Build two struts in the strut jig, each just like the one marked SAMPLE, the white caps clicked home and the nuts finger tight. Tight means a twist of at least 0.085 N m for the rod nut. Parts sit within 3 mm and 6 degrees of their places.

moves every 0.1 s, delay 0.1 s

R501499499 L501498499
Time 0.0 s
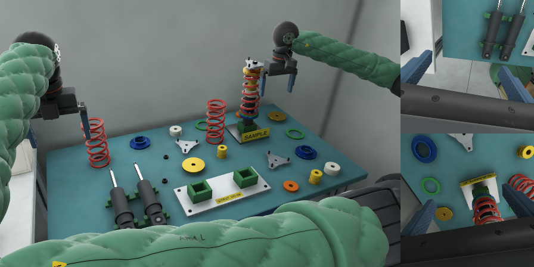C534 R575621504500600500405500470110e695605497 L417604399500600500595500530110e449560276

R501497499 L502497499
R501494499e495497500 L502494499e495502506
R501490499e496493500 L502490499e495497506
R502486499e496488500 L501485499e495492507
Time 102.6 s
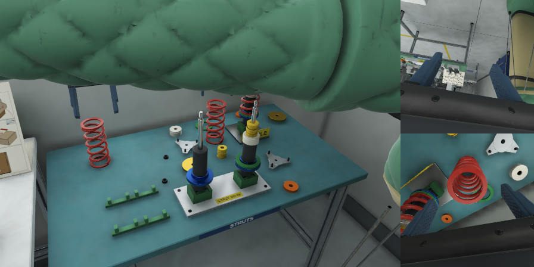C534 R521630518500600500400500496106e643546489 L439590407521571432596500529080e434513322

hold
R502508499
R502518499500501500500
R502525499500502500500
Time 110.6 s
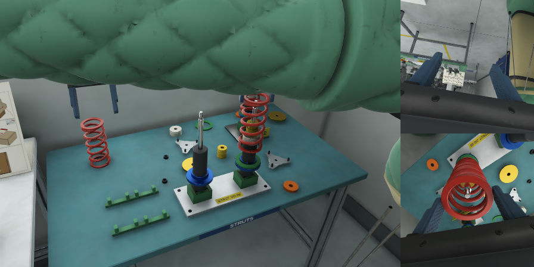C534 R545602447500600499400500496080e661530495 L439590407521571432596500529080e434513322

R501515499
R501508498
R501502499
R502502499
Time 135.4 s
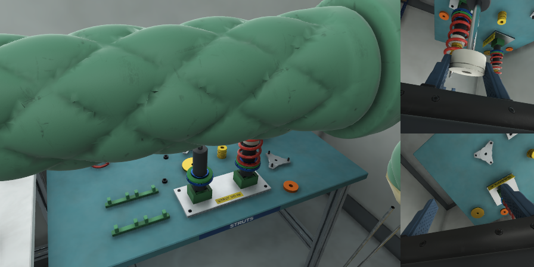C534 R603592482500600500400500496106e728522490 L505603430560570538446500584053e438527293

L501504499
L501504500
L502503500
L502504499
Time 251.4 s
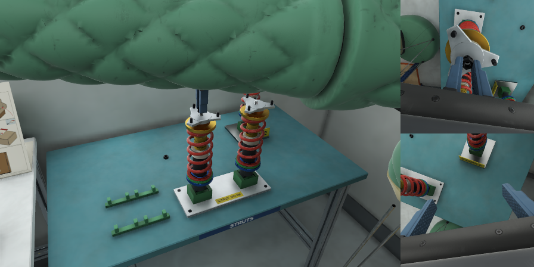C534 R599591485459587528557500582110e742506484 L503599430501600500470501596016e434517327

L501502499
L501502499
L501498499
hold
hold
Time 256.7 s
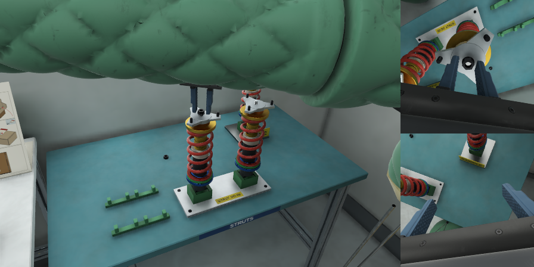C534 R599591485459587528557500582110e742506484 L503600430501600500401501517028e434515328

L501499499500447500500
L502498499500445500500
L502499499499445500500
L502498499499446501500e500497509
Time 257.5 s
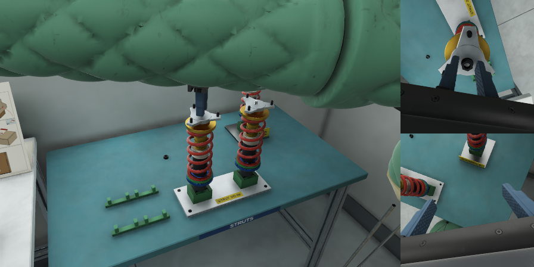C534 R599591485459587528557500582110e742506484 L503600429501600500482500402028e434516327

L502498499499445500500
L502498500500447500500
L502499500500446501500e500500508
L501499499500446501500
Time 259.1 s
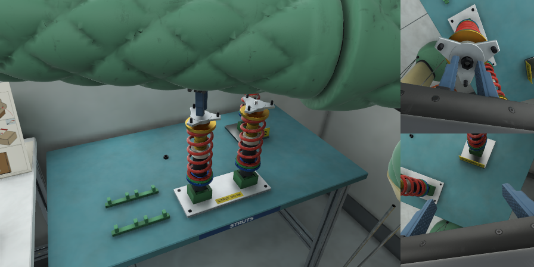C534 R599591485459587528557500582110e742506484 L503600430501600500511500599028e434518327

L502499499500478500500
hold
hold
hold
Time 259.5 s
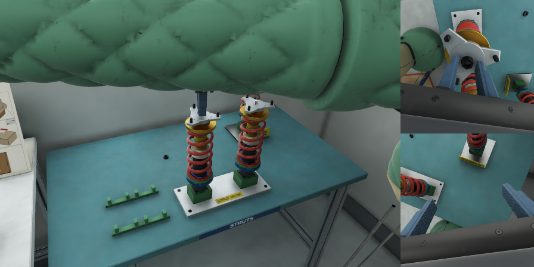C534 R599591485459587528557500582110e742506484 L503600430501600500492500600028e434517327

L501498499500500500472
hold
hold
hold
L502499499500508500500
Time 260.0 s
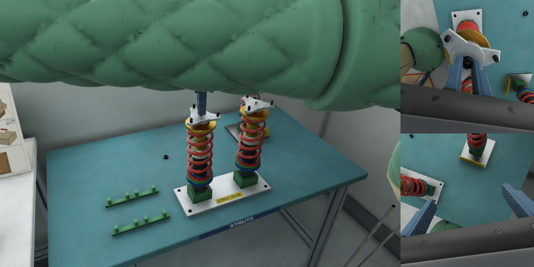C534 R599591485459587528557500582110e742506484 L503600430501600500492500600016e434517327

L502499499500521500500
L501499499500536500500e500498507
L501499500501547500500
L502499500501552500500e500498507
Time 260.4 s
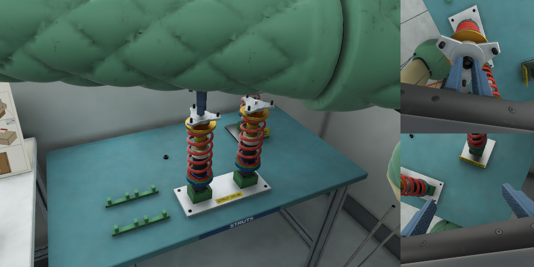C534 R599591485459587528557500582110e742506484 L503600429501600500528500596016e434517327

L502499500501554500500
L501499500501554500500e500498506
L501499500501554500500
L502499500501555500500e500498506
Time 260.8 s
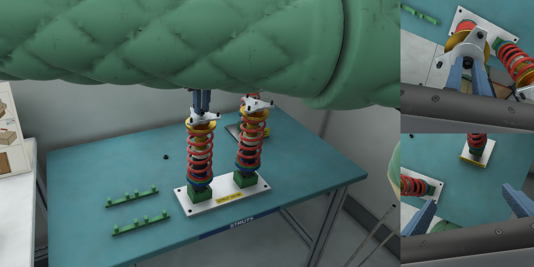C534 R599591485459587528557500582110e742506484 L503600429500600500587500549016e434517328

L502499500500555500500
L502499500500554500500e500497508
L502499499501554499500
L502499499501555499500
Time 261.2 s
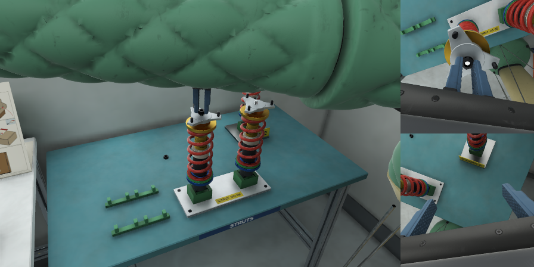C534 R599591485459587528557500582110e742506484 L503600430500600499596500472016e434516328

L501499499500555499500e500497506
L502499500500555500500
L502499500501555500500
L502499499501554500500e500498505
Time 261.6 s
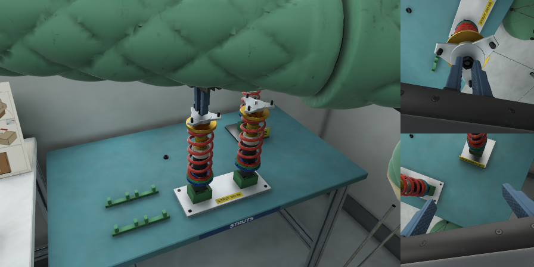C534 R599591485459587528557500582110e742506484 L503600430500600499548499412016e434516328

L501499499500554499500
L502499499500554500500
L502499499501554500500e500497506
L502499499501555499500
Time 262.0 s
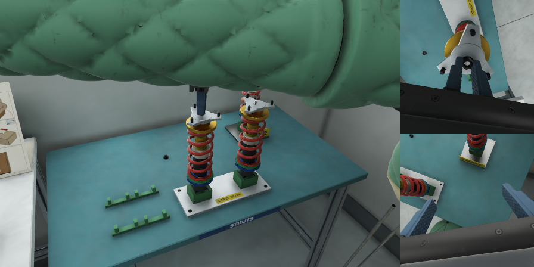C534 R599591485459587528557500582110e742506484 L503600430500600500462500407016e434515328

L502499499500555499500
L502499499500555500500
L502499499501553500500e500499505
L502499499501554499500
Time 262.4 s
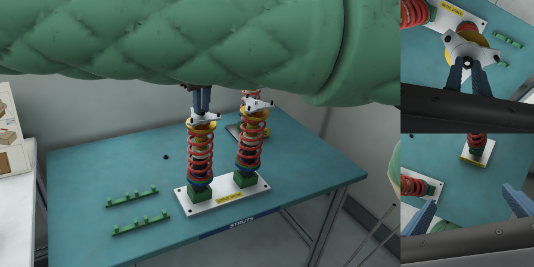C534 R599591485459587528557500582110e742506484 L503600430500600500408500461016e434515328

L502499499500555499500e500496507
L502499499500551500500
L502499499500543500500
L502499499500530500500
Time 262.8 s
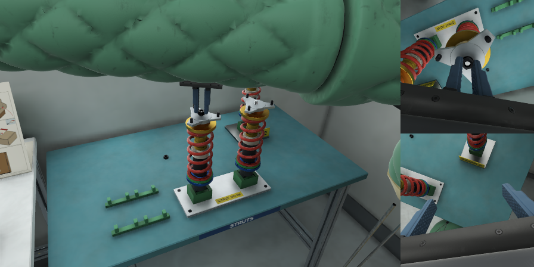C534 R599591485459587528557500582110e742506484 L503600430500600500403500525016e434514329

L502499499500515499500
hold
hold
hold
L502499499500499500514
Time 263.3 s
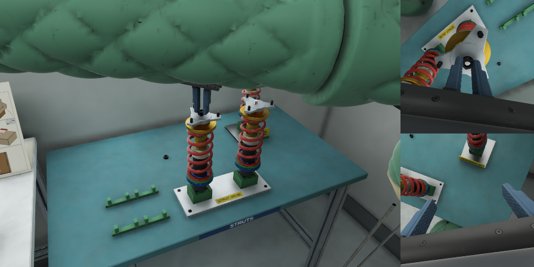C534 R599591485459587528557500582110e742506484 L503600430501600500410501544016e434515328

L502499499500499500512
hold
L501498499
L501498499500493500500
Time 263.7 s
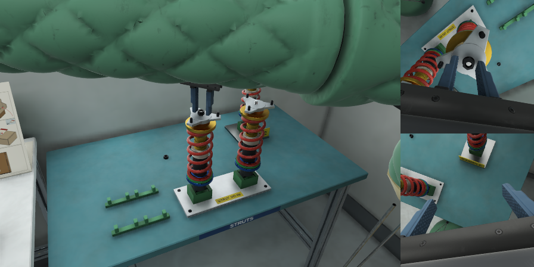C534 R599591485459587528557500582110e742506484 L504600430501600500410501543030e434515328

L501498499500479500500e500496506
L501498499500465500500
L501498499500454501500
L501499499500447501500
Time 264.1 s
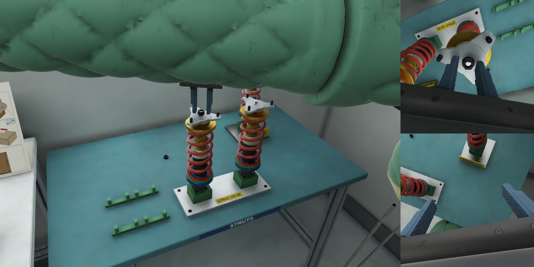C534 R599591485459587528557500582110e742506484 L503600430501600500400501509028e434514328

L501499500500445500500e500499506
L501498499500446500500
L502498499499445500500
L502499499499446500500e500499508
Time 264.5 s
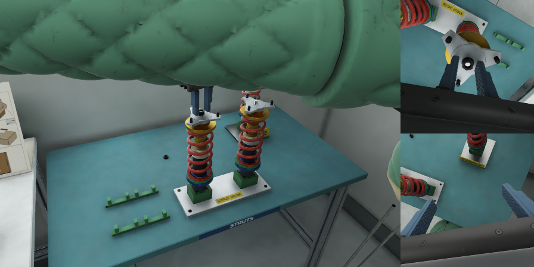C534 R599591485459587528557500582110e742506484 L503600429501600500423501436028e434515328

L501499500500446501500
L501498500500445501500
L502498499500446500500e500501506
L502498499500446500500
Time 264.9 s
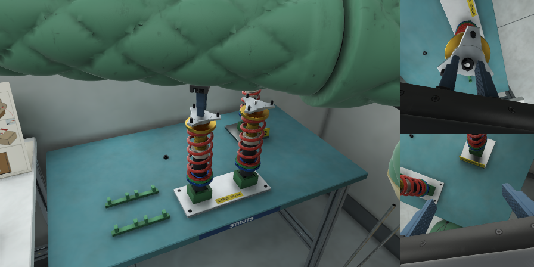C534 R599591485459587528557500582110e742506484 L503600430500600500492500400028e434516328

L501498499499447500500
L501499499499446500500e500499507
L501499499500445500500
L502498499500445500500
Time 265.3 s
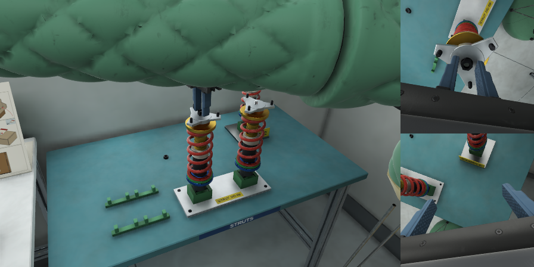C534 R599591485459587528557500582110e742506484 L503600430501600500565499424028e434516328

L502498499500445500500e501499508
L501499499499446500500
L501498500499446500500
L501499499500446500500
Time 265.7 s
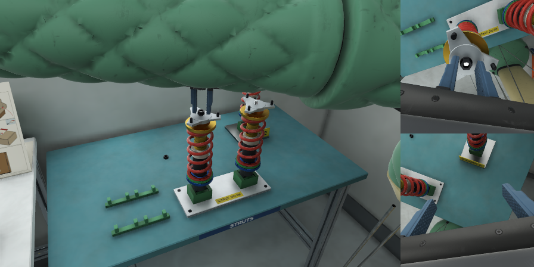C534 R599591485459587528557500582110e742506484 L503600430501600500600499492028e434516328

L502499499500445501500e500499507
L501498499500445501500
L502497500500445500500
L501499499500446500500e500500506
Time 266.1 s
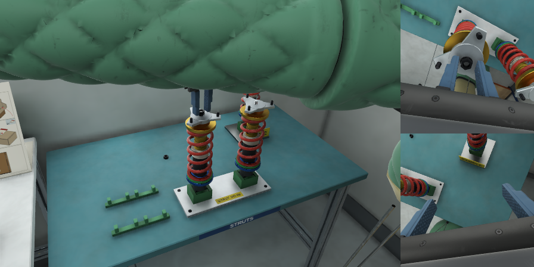C534 R599591485459587528557500582110e742506484 L503600430500600500576500565028e434517328

L501499499499446500500
L501499499499449500500
L502499499500457500500
L502498499500470500500e500499505
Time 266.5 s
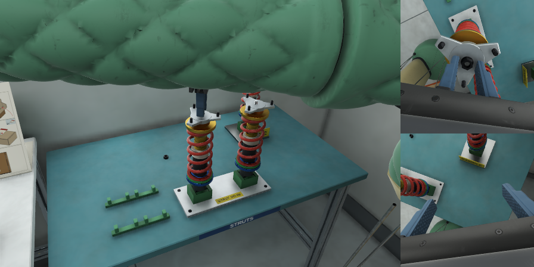C534 R599591485459587528557500582110e742506484 L503601430501600499511501599028e434517328

L502498499500486500500
hold
hold
hold
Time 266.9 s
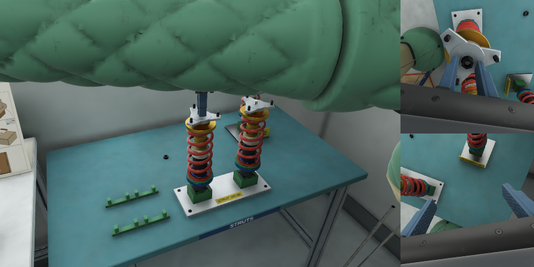C534 R599591485459587528557500582110e742506484 L503600430501600500492500600028e434517327

L501498499500500500472
hold
hold
hold
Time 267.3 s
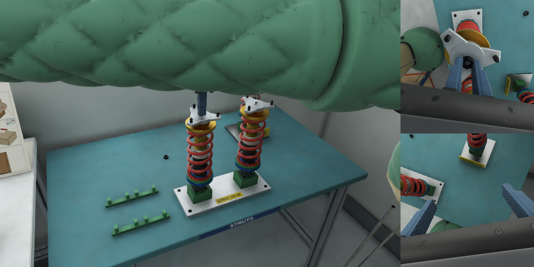C534 R599591485459587528557500582110e742506484 L503600430501600500492501600016e434517327

L501499499500508501500
L501499499501522501500
L501499499501536500500
L501499499500546500500e500498507
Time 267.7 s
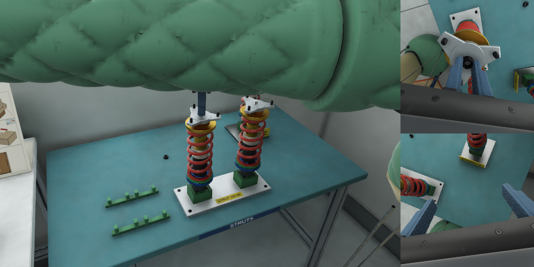C534 R599591485459587528557500582110e742506484 L503600429500600500512500599016e434518327

L501499500500552500500
L501499500501554500500e501497508
L501499500501554500500
L502499500501554500500
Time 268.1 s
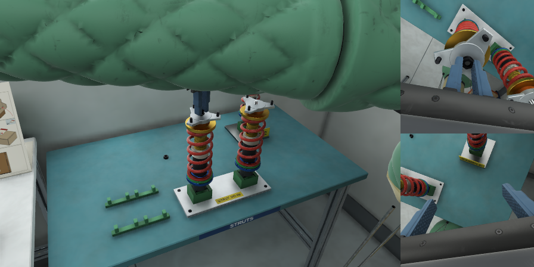C534 R599591485459587528557500582110e742506484 L503600429500600500576500564016e434517327

L502499499500555500500e500496508
L502499499500554500500
L502499500500555499500
L502499499500554499500
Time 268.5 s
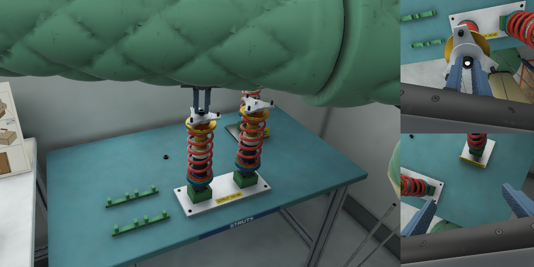C534 R599591485459587528557500582110e742506484 L503600429500600499600500491016e434516328

L502499499501555499500e500497504
L502499499501555499500
L502499500501554500500
L502499500501555500500
